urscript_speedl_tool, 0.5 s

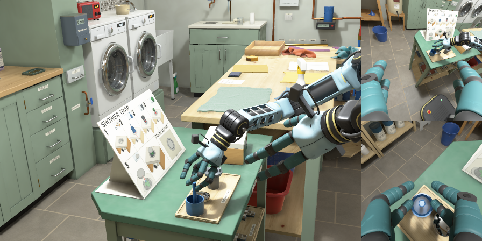R 7 607 1127, -62 74 -24, -36 0 93, 27, tips 19 -20 131, 19 23 132, -19 23 132, -19 -23 132. L 168 322 714, -51 54 67, 68 -23 70, 112, tips 19 66 131, 19 -66 131, -19 -66 131, -19 66 131. Base. Camera 726, -1 34 94, 100 4 0

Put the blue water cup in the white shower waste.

speedl(in_tool([-0.001, 0.000, 0.002, 0.00, 0.00, 0.00]), a=5) # right
rq_move(251) # right
set_thumb([0.000, 0.017, -0.004]) # right
set_index([0.000, -0.022, -0.006]) # right
set_middle([0.000, -0.021, -0.006]) # right
set_ring([0.000, 0.021, -0.006]) # right
speedl(in_tool([0.000, 0.000, 0.000, 0.00, 0.00, 0.00]), a=5) # left
rq_move(0) # left
set_thumb([0.000, 0.000, 0.000]) # left
set_index([0.000, 0.000, 0.000]) # left
set_middle([0.000, 0.000, 0.000]) # left
set_ring([0.000, 0.000, 0.000]) # left
set_base([0.000, 0.000, 0.000])
